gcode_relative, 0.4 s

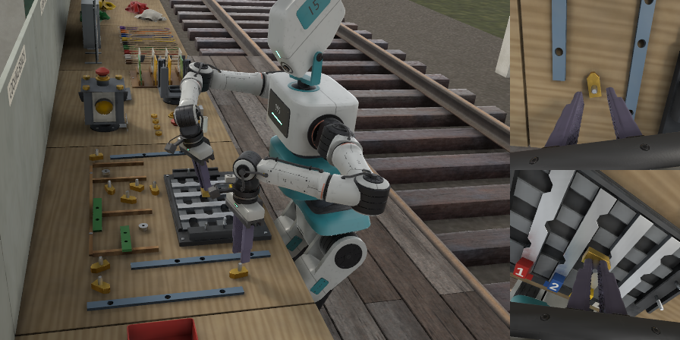R 376 26 83, -27 -10 -96, 36 -93 0, 11. L 355 394 71, 0 0 -100, 20 -98 0, 38. Base. Camera 729 1620 953, -27 -85 -44, -96 27 7

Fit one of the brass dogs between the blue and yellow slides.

T1 G91 G1 X0.3 Y-0.2 Z-20.4 A0.0 B0.0 C0.0 S0.0
T2 G91 G1 X0.9 Y1.3 Z-26.0 A0.0 B0.0 C-0.5 S37.7
